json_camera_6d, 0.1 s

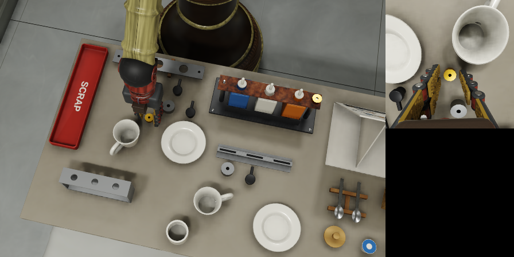R -123 -37 1279, 0 34 94, -98 -20 7, 36. Camera 1221, 0 -34 -94
{"arm": {"position": [-0.123, -0.037, 1.279], "rotation": [-0.217, 0.917, -0.336, -0.976, -0.204, 0.073], "gripper": 0.036}}

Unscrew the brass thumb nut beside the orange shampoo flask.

{"arm": {"position": [-0.123, -0.045, 1.257], "rotation": [-0.251, 0.909, -0.332, -0.968, -0.236, 0.084], "gripper": 0.037}}
